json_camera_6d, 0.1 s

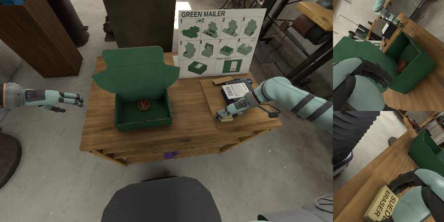R 274 30 584, -4 49 87, -99 10 -10, 56, tips 13 7 104, 18 75 105, 3 75 105. L -324 -13 432, 10 27 96, -94 35 0, 51, tips 12 -7 104, 18 -71 105, 4 -71 105. Base. Head -8 46. Camera 535, 4 -49 -87
{"right": {"position": [0.274, 0.030, 0.584], "rotation": [0.132, 0.868, -0.479, -0.990, 0.097, -0.097], "gripper": 0.056, "thumb": [0.013, 0.007, 0.104], "index": [0.018, 0.075, 0.105], "middle": [0.003, 0.075, 0.105]}, "left": {"position": [-0.324, -0.013, 0.432], "rotation": [0.330, 0.898, -0.290, -0.939, 0.345, 0.001], "gripper": 0.051, "thumb": [0.012, -0.007, 0.104], "index": [0.018, -0.071, 0.105], "middle": [0.004, -0.071, 0.105]}, "base": [0.000, 0.000, 0.000], "head": [-0.139, 0.802]}

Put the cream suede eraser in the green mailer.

{"right": {"position": [0.275, 0.022, 0.570], "rotation": [0.134, 0.868, -0.478, -0.990, 0.099, -0.098], "gripper": 0.041, "thumb": [0.014, 0.018, 0.104], "index": [0.018, 0.067, 0.105], "middle": [0.003, 0.071, 0.105]}, "left": {"position": [-0.324, -0.013, 0.432], "rotation": [0.330, 0.898, -0.291, -0.939, 0.345, 0.000], "gripper": 0.051, "thumb": [0.012, -0.007, 0.104], "index": [0.018, -0.071, 0.105], "middle": [0.004, -0.071, 0.105]}, "base": [0.000, 0.000, 0.000], "head": [-0.136, 0.801]}
